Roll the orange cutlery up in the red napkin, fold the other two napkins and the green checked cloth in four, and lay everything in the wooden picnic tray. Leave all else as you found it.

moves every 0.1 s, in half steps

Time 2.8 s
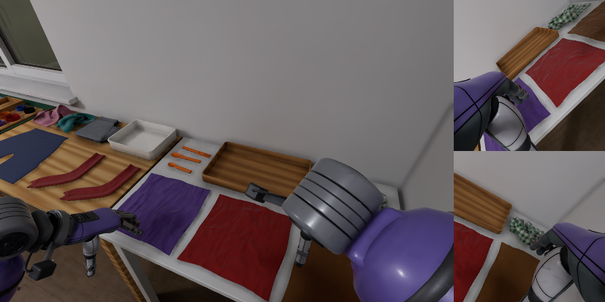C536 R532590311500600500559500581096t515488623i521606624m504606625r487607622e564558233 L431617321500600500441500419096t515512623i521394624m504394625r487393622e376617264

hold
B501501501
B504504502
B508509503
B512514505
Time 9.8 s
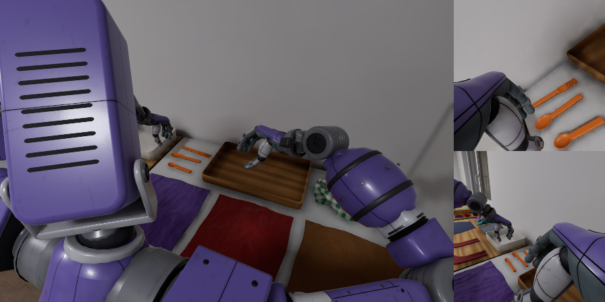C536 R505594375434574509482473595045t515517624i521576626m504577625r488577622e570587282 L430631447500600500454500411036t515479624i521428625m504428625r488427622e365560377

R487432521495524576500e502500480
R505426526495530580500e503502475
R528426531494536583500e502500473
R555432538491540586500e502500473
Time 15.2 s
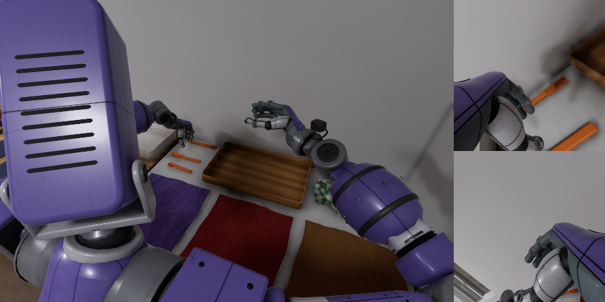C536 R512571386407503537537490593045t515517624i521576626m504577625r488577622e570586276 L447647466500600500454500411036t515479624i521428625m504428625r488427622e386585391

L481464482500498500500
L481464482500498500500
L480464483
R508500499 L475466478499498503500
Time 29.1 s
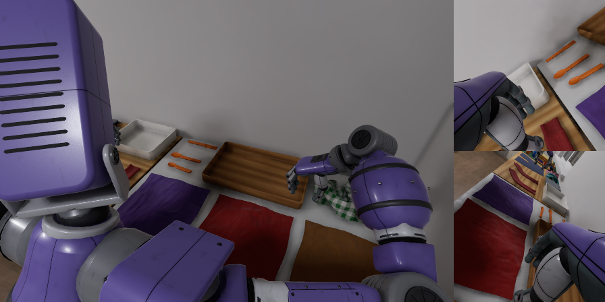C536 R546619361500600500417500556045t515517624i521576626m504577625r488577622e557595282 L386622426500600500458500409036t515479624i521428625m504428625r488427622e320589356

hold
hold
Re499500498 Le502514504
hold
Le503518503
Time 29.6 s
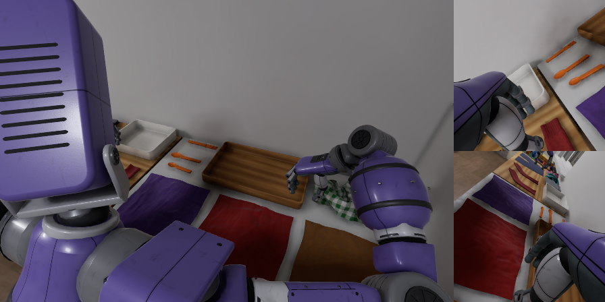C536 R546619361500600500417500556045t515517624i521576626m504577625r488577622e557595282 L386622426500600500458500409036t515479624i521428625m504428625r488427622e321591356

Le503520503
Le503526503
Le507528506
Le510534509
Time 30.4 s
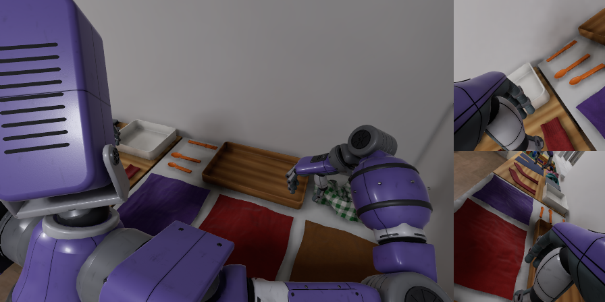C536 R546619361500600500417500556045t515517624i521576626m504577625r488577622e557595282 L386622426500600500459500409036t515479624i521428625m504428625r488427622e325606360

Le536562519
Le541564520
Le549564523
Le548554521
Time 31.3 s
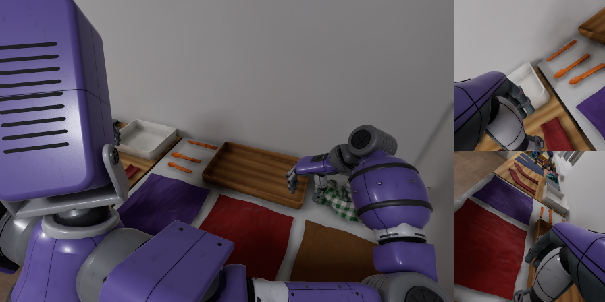C536 R546619361500600500417500556045t515517624i521576626m504577625r488577622e557595282 L386622426500600500459500409036t515479624i521428625m504428625r488427622e337623365

L516504508t500507500i500492500m500492500r500492500e496486506
L528508516t500513500i500487500m500487500r500487500e491474510
L541512524t500516500i500484500m500484500r500484500e502478521
L555516533t500515500i500486500m500486500r500486500e524492536
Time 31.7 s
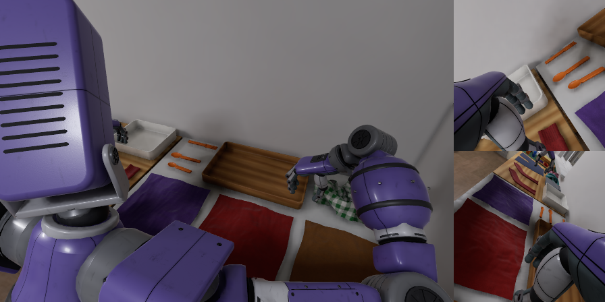C536 R546619360500600500417500556045t515517624i521576626m504577625r488577622e557595282 L392623430499600500459500409061t515491625i521415626m504415625r488414622e337619368

L566518539m500491500e545504544
L574520543e559512549
L577522544
L577522544r500499500
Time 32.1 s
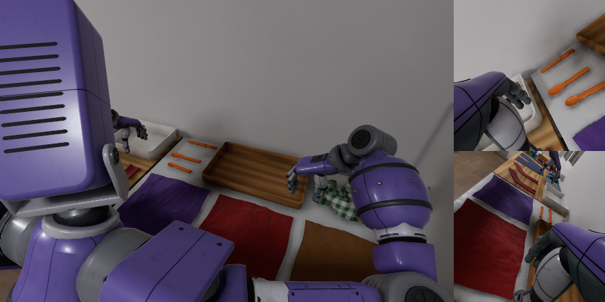C536 R546619361500600500417500556045t515517624i521576626m504577625r488577622e557595282 L407628438499600500459500409079t515501625i521406626m504406625r487406622e349621378

L577522544
L574522543
L574522543
L571522544
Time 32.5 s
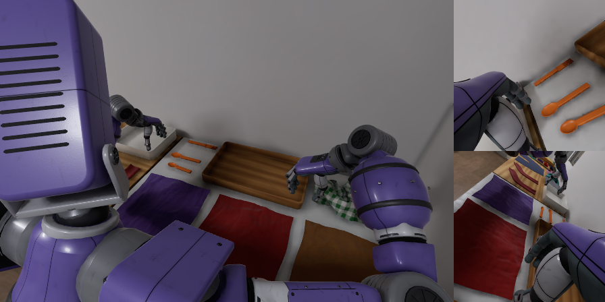C536 R546619361500600500417500556045t515517624i521576626m504577625r488577622e557595282 L424632448500600500459500409080t515501625i521406626m504406625r487405622e364623386

L564522545
L556522546
L552524546e563502515
L547524545
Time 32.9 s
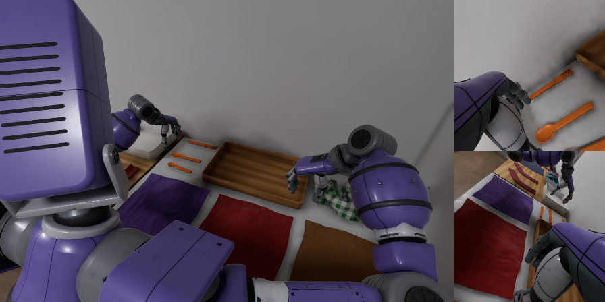C536 R546619361500600500417500556045t515517624i521576626m504577625r488577622e557595282 L436637457499600500459500409080t515501625i521406626m504406625r487405622e378623390

L545524546
L543522547
L543524547
L543524545
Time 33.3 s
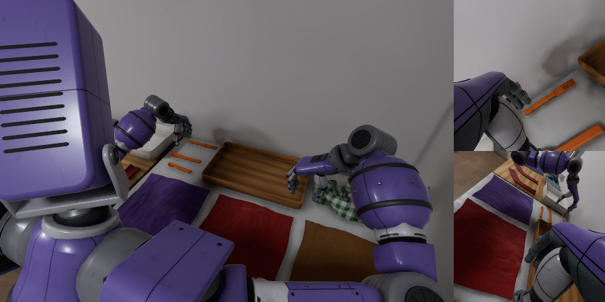C536 R546619361500600500417500556045t515517624i521576626m504577625r488577622e557595282 L446642467500600500459500409080t515501625i521406626m504406625r487405622e390620393

L539524542
L536526539
L531528533
L521530524
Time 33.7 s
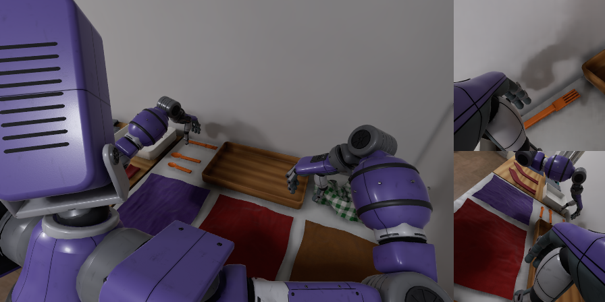C536 R546619361500600500417500556045t515517624i521576626m504577625r488577622e557595282 L454647476499600500459500409080t515501625i521406626m504406625r487405622e401614395

L513530516
L506528510
L502524506
L502516504
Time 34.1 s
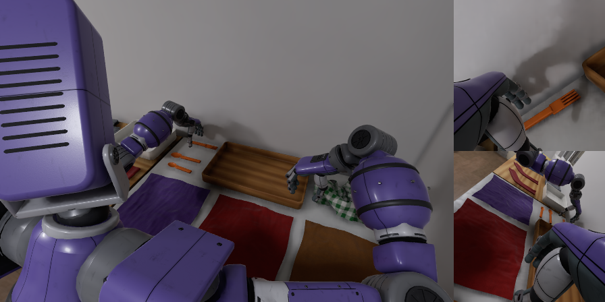C536 R546619361500600500417500556045t515517624i521576626m504577625r488577622e557595282 L456653478500600500459500409080t515501625i521406626m504406625r487405622e405614395

L501510502
L500504500
hold
hold
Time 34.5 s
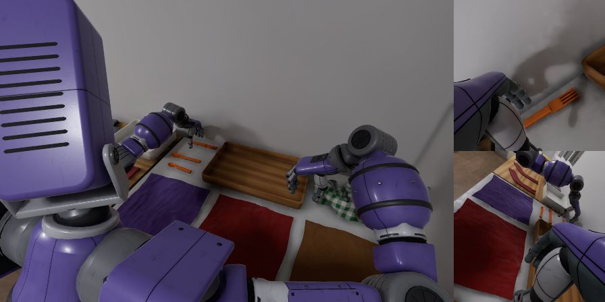C536 R546619361500600500417500556045t515517624i521576626m504577625r488577622e557595282 L456654478500600500459500409080t515501625i521406626m504406625r487405622e405614394

L500502500
L501506502
L501510502
L501512502
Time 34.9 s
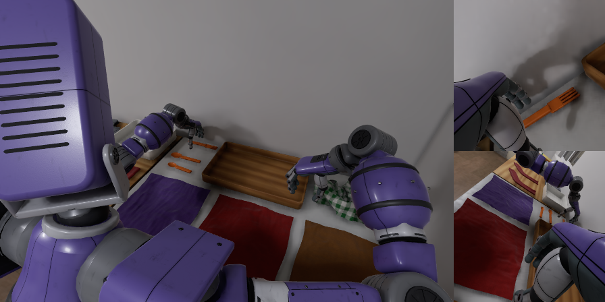C536 R546619361500600500417500556045t515517624i521576626m504577625r488577622e557595282 L456656479500600500459500409080t515501625i521406626m504406625r487405622e406614394

L501518502
L501520502
L501520502
L501518502
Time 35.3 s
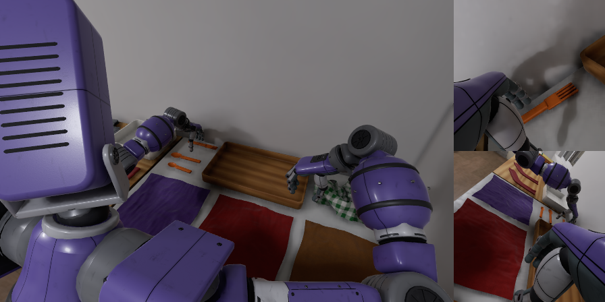C536 R546619361500600500417500556045t515517624i521576626m504577625r488577622e557595282 L457660479500600500459500409080t515501625i521406626m504406625r487405622e407614394

L501516502
L500514500
L500510500
L500510500
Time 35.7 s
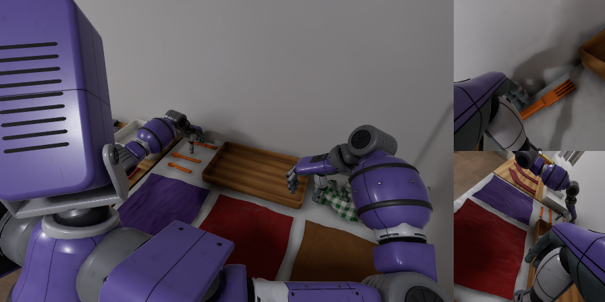C536 R546619361500600500417500556045t515517624i521576626m504577625r488577622e557595282 L457662479500600500459500409080t515501625i521406626m504406625r487405622e407615394

L500508500
L500506500
L500504500
hold
hold
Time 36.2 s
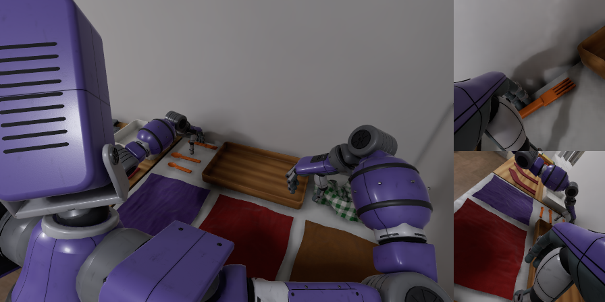C536 R546619361500600500417500556045t515517624i521576626m504577625r488577622e557595282 L457664479500600501459501409080t515501625i521406626m504406625r487405622e408615393

L500504500t500496500i500504500m500505500r500504500
hold
Lt500496500i500504500m500505500r500504500
Lt500496500i500504500m500505500r500504500
Lt500496500i500504500m500505500r500504500
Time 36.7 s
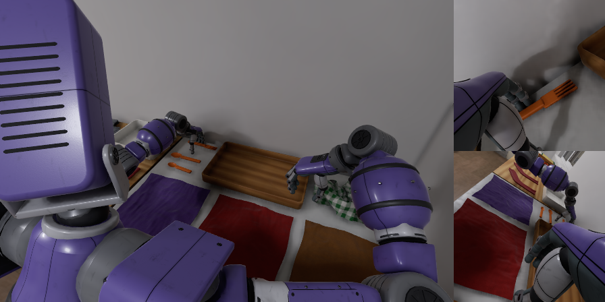C536 R546619361500600500417500556045t515517624i521576626m504577625r488577622e557595282 L457664479500600501459501409072t515497624i521411625m504410625r488410622e408615393

Lt500496500i500505500m500505500r500505500
Lt500496500i500505500m500505500r500505500
Lt500495500i500505500m500505500r500505500
Li500505500m500505500r500505500
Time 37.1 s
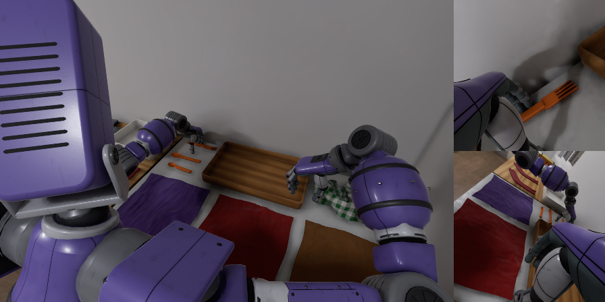C536 R546619361500600500417500556045t515517624i521576626m504577625r488577622e557595282 L457664479500600501459501409063t515494624i521415625m504416625r488416622e408615393

Lt500495500i500505500m500505500r500505500
Lt500495500i500505500m500505500r500505500
Lt500495500i500505500m500505500r500505500
Lt500495500i500505500m500505500r500505500
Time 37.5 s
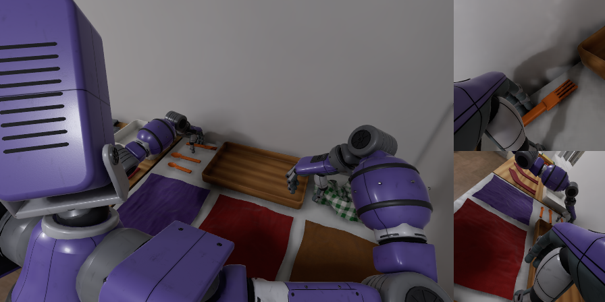C536 R546619360500600500417500556045t515517624i521576626m504577625r488577622e557595282 L457664479500600501459501409054t515490624i521419625m504422625r488423622e408615393

Lt500495500i500505500m500504500r500505500
Lt500495500i500505500m500504500r500505500
Lt501495500i500505500m500504500r500505500
Lt501495500i500505500m500504500r500506500
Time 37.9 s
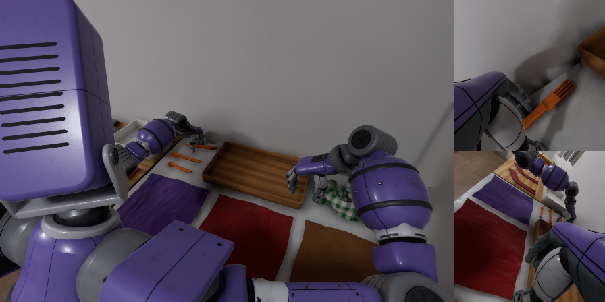C536 R546619360500600500417500556045t515517624i521576626m504577625r488577622e557595282 L457663479500600501459501409045t515486624i521423626m504428625r488429622e408615393

Lt500495500i500506500m500504500r500506500
Lt500495500i500506500m500504500r500506500
Lt500495500i500506500m500504500r500506500
Lt500495500i500506500m500504500r500506500
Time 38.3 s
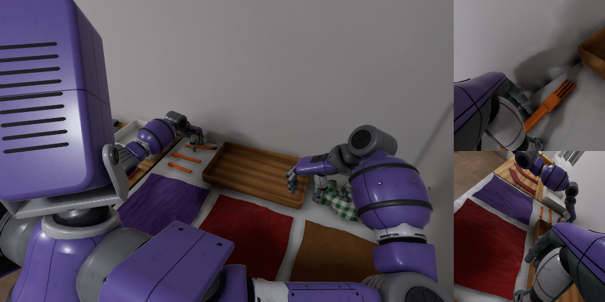C536 R546619360500600500417500556045t515517624i521576626m504577625r488577622e557595282 L457663479500600501459501409036t515481624i521428626m504433625r488437622e408615393

Lt500494500i500507500m500504501r500506500
Lt500494500i500507499m500504500r500506500
Lt500494500i500508499m500505500r500506500
Lt500494500i500507500m500506500r500506500
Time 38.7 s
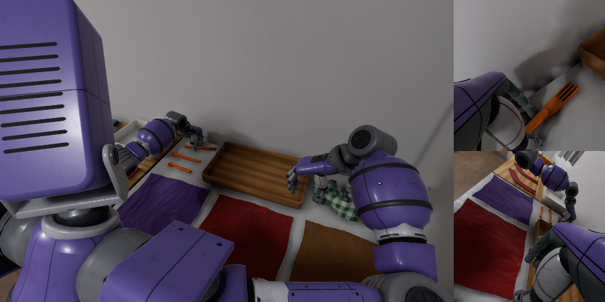C536 R546619360500600500417500556045t515517624i521576626m504577625r488577622e557595282 L457663479500600501459501409023t515475625i521436625m504438625r488444622e408615393

L498506501t500494500i500505500m500505500r500505500
Lt500493500i500505500m500505500
Lt500492500i500506500m500506500
Lt500494499i500506500m500505500
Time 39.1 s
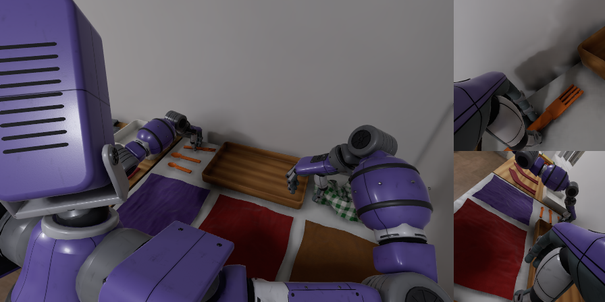C536 R546619360500600500417500556045t515517624i521576626m504577625r488577622e557595282 L457663479500600500459500409014t515472626i521442626m504445626r488449622e408615393

L500506500504500498500t500493498i500502499m500501499
L500506500507500497500t500487497i500504498m500501499
Lt501482495i499507497m500502498
Lt502480495i499509497m500504498r500502499
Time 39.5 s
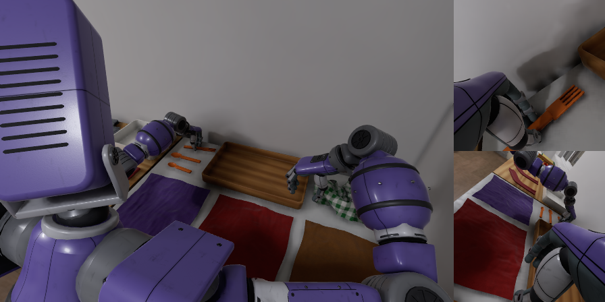C536 R546619360500600500417500556045t515517624i521576626m504577625r488577622e557595282 L457663479501600503459503409012t515471625i521442626m504445626r488449622e406617393

L500506500t501482495
Lt501482495i500510497m501505498r501504498
Li500511496
Lr500502499
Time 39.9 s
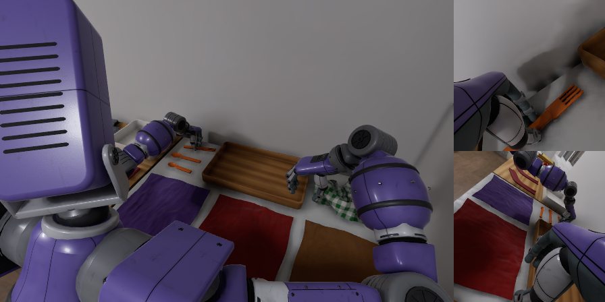C536 R546619360500600500417500556045t515517624i521576626m504577625r488577622e557595282 L457663479501600503459504409011t515470625i521442626m504445626r488450621e406618393

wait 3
L500504500
L500502500
L500498500
L499494498
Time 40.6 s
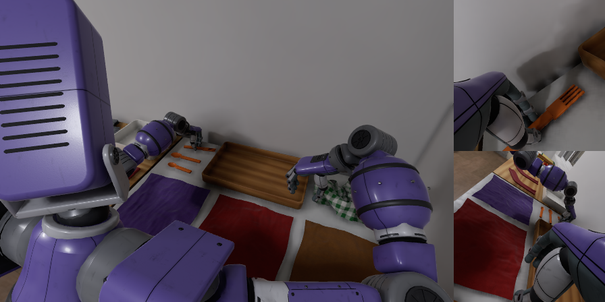C536 R546619361500600500417500556045t515517624i521576626m504577625r488577622e557595282 L457663479501600503459504409011t515470625i522443626m505445626r487450621e405618393

L499490498
L499486498
L499484498
L498482496m500506497
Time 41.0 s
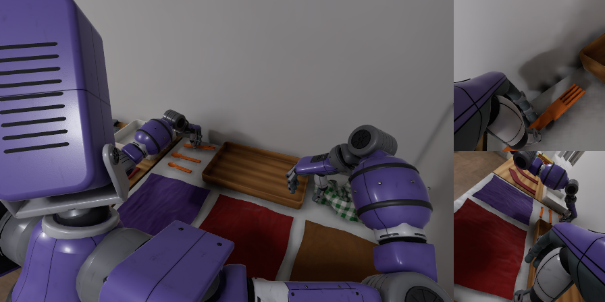C536 R546619361500600500417500556045t515517624i521576626m504577625r488577622e557595282 L456660479501600504459504409011t515470625i522443626m505445626r487451621e404618393

L499480492
L499478487
L499474481
L497472477498500501500
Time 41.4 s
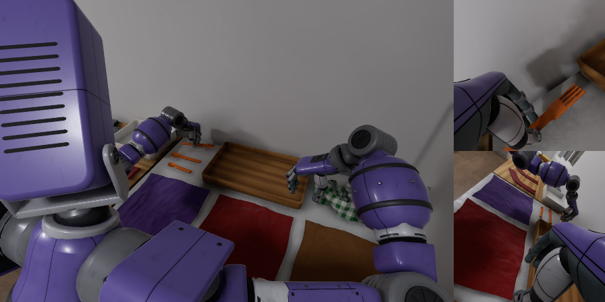C536 R546619361500600500417500556045t515517624i521576626m504577625r488577622e557595282 L456655475501600504459504409011t515470625i522443626m504445626r487451621e401619393

L495468474
L495470472
L495474474498500501500
L496478480
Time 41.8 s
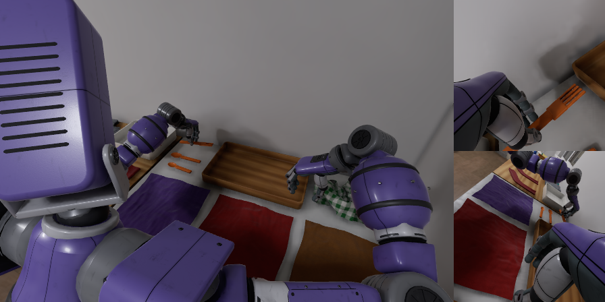C536 R546619361500600500417500556045t515517624i521576626m504577625r488577622e557595282 L455649470501600503459503409011t515470625i522443626m504445626r487451621e397621392

L498486486
L499490492498500501500
hold
hold
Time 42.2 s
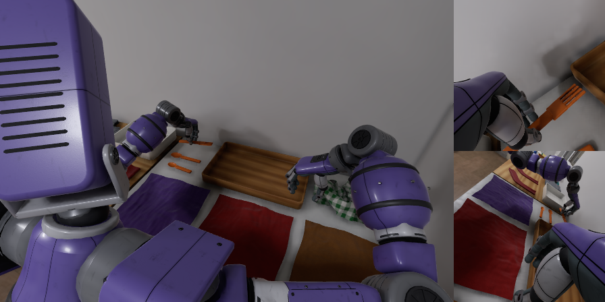C536 R546619361500600500417500556045t515517624i521576626m504577625r488577622e557595282 L455647468500600502459502409011t515470625i522443626m504445626r487451621e396621392

hold
L503500492500502500500t502482495m500507497r500500501
L506498484
L511496469
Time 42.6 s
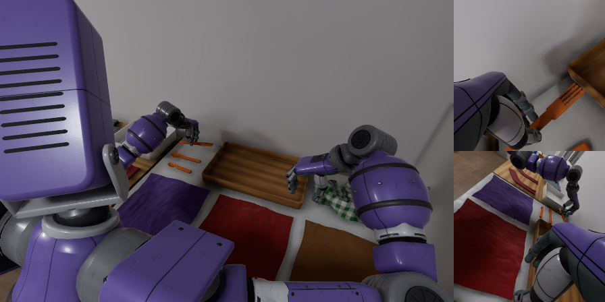C536 R546619361500600500417500556045t515517624i521576626m504577625r488577622e557595282 L456646466500600502458502409011t515470625i522443626m504445626r487451622e396622392

L518492455500502500500e489514494
L525490442500504500500
L531490429
L534488421498504501500
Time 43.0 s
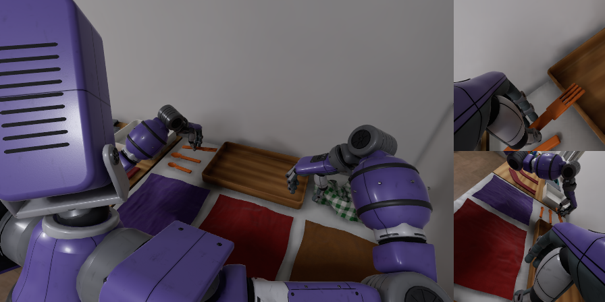C536 R546619361500600500417500556045t515517624i521576626m504577625r488577622e557595282 L461644452501600503456503410011t515470625i522443626m504445626r487451622e394626390

L534488421498504501500
L536488420498506501500
L534488421
L534488421500504500500
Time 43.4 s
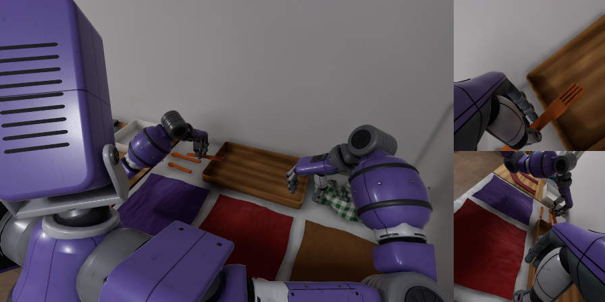C536 R546619361500600500417500556045t515517624i521576626m504577625r488577622e557595282 L468642435500600502453502412011t515470625i522443626m504445626r487451622e396631387

L535490423500504500500
L537494424498504501500
L541500427498504501500
L542504430500504500500
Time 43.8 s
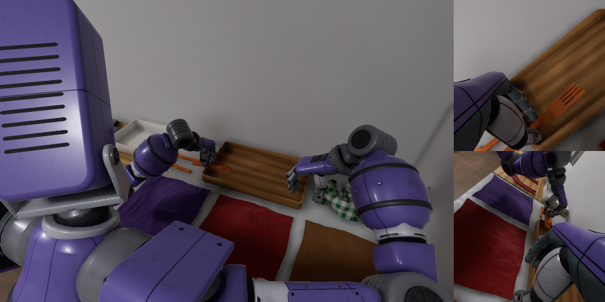C536 R546619361500600500417500556045t515517624i521576626m504577625r488577622e557595282 L475641420500600502451502413011t515470625i522443626m504445626r487451622e402634384

L543508432500504500500e528508488
L545512436500504500500e521496498
L547512437499504498500e518484507
L545514438e520478511
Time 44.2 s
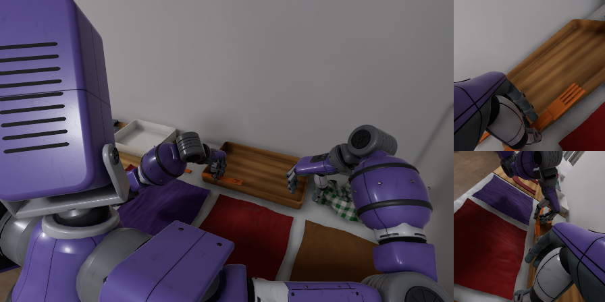C536 R546619361500600500417500556045t515517624i521576626m504577625r488577622e557595282 L486643404501600503448503414011t515470625i522443626m504445626r487451622e407634383

L545516436498504501500e524476511
L545514438e528474510
L547514437500504500500e534472509
L545514438e535472507
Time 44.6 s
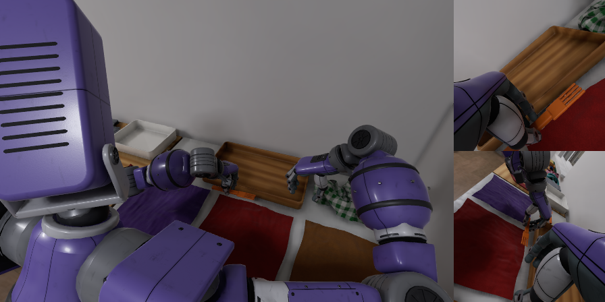C536 R546619361500600499417500556045t515517624i521576626m504577625r488577622e557595282 L496647390500600503446503416011t515470625i522443626m504445626r487451622e413628385

L545514438499504498500e540474503
L542516445e538486493
L536520452e536500483
L528522462500502500500
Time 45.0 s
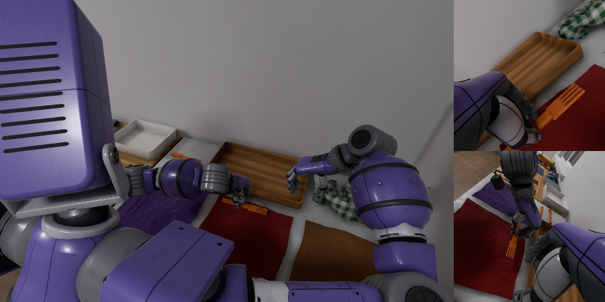C536 R546619361500600500417500556045t515517624i521576626m504577625r488577622e557595282 L504650380501600503445503416011t515470625i522443626m504445626r487451622e421625383

L519526473
L510528487
L503530497
L499530498
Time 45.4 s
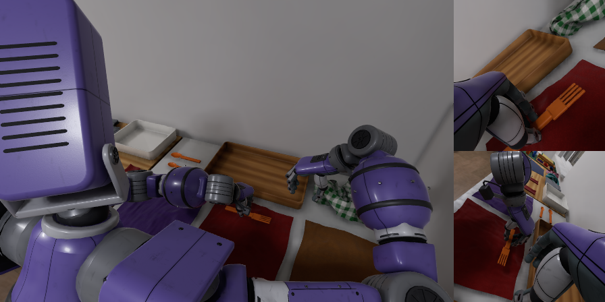C536 R546619361500600500417500556045t515517624i521576626m504577625r488577622e557595282 L506657376501600503445503417011t515470625i522443626m504445626r487451622e423628380

L500526500
L500522500
L500518500t503482495i499511496m501508496r500499500
L500512500
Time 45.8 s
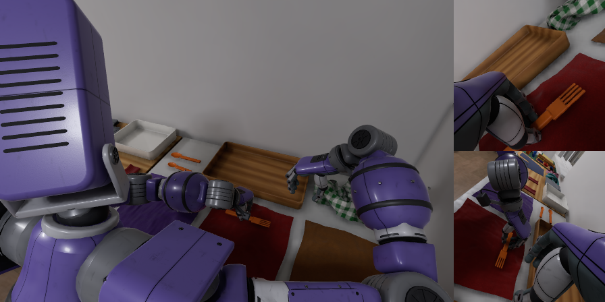C536 R546619361500600500417500556045t515517624i521576626m504577625r488577622e557595282 L506661376501600503445503417011t516470625i522443626m504445626r487451622e422630379

L500510500
L500506500
L500504500
hold
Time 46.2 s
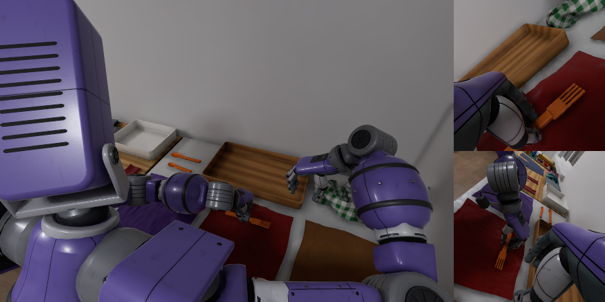C536 R546619361500600500417500556045t515517624i521576626m504577625r488577622e557595282 L506662376501600503445503417011t516470625i522443626m505445626r487450622e422631379

hold
hold
Lt501491498i499506498m500504498r500501500
L500498500t499500500i500501500m500501500r500500501
Lt500501500i500499500m500499500r500499500
